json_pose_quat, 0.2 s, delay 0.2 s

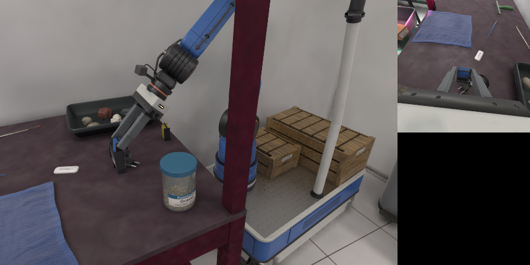R 850 26 105, 69 -9 -72, -14 -99 0, 46. Camera 1099 723 528, -53 -69 -49, -80 60 1
{"arm": {"position": [0.850, 0.026, 0.105], "rotation": [0.024, 0.924, -0.065, 0.375], "gripper": 0.046}}

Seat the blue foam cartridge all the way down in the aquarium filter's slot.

{"arm": {"position": [0.852, 0.026, 0.131], "rotation": [0.011, 0.980, -0.066, 0.187]}}
